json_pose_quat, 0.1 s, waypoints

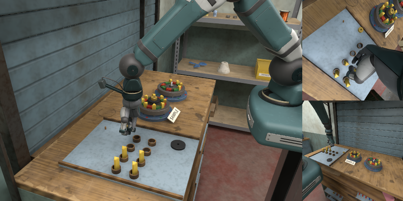R 534 251 102, -1 60 -80, 1 -80 -60, 2, tips 18 34 107, 18 60 107, 6 43 74. Base. Camera 270 846 571, 25 -85 -46, -95 -30 3
{"arm": {"position": [0.534, 0.251, 0.102], "rotation": [0.316, -0.949, -0.005, 0.004], "gripper": 0.002, "thumb": [0.018, 0.034, 0.107], "index": [0.018, 0.060, 0.107], "middle": [0.006, 0.043, 0.074]}, "base": [0.000, 0.000, 0.000]}

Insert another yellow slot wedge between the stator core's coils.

{"arm": {"position": [0.534, 0.255, 0.090], "rotation": [0.317, -0.948, -0.006, 0.003], "gripper": 0.003, "thumb": [0.017, 0.033, 0.106], "index": [0.018, 0.060, 0.108]}}
